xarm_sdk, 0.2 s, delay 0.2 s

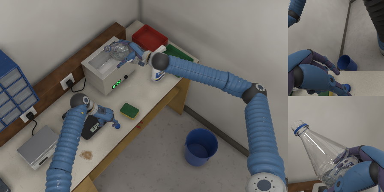R 905 -391 1134, 62 58 -53, 79 -48 40, 81, tips 14 -4 146, 22 97 143, 5 87 143, -12 93 138. L 760 -142 937, 1 -1 -100, 76 65 0, 34, tips 15 -7 144, 15 -75 143, 6 -35 76, -9 -32 70. Camera 218 196 2272, 33 -38 -86, -75 -66 1
right.set_servo_cartesian([904.5, -391.3, 1133.8, 143.3, -48.4, 87.9])
right.set_gripper_position(592)
right.move_thumb(14.4, -3.8, 145.7)
right.move_index(21.6, 97.0, 142.6)
right.move_middle(5.1, 87.3, 143.2)
right.move_ring(-11.5, 92.6, 138.1)
left.set_servo_cartesian([760.1, -142.1, 936.5, 179.9, 0.5, 130.8])
left.set_gripper_position(245)
left.move_thumb(15.2, -6.7, 143.8)
left.move_index(14.5, -75.2, 142.7)
left.move_middle(6.3, -35.3, 75.6)
left.move_ring(-8.7, -31.7, 69.9)

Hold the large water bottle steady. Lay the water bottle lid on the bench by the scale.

right.set_servo_cartesian([951.6, -472.9, 1126.6, 149.0, -39.6, 88.6])
right.set_gripper_position(504)
right.move_thumb(13.4, 21.2, 147.6)
right.move_index(23.1, 80.5, 143.4)
right.move_middle(5.2, 78.0, 140.8)
right.move_ring(-11.5, 86.9, 137.2)
left.set_servo_cartesian([760.0, -94.4, 972.2, 180.1, 0.2, 130.8])
left.set_gripper_position(240)
left.move_thumb(14.4, -7.4, 144.0)
left.move_middle(6.3, -35.5, 78.9)
left.move_ring(-8.7, -31.6, 70.3)
